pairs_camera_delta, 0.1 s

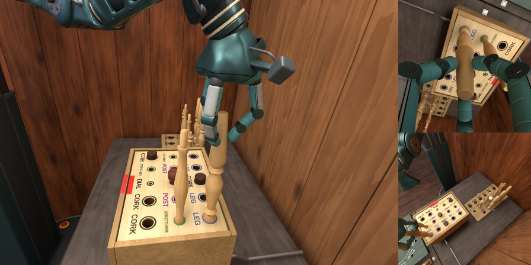R 37 2 348, -7 90 44, -100 -7 -3, 22, tips 0 -19 152, 17 10 152, -17 10 152. Base. Camera 557, 8 -90 -44

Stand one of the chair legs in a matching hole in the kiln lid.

position x=+0 y=+1 z=+0 grip=+9 thumb thumb_x=+0 thumb_y=-5 thumb_z=+0 index index_x=+5 index_y=+3 index_z=+0 middle middle_x=-5 middle_y=+3 middle_z=+0
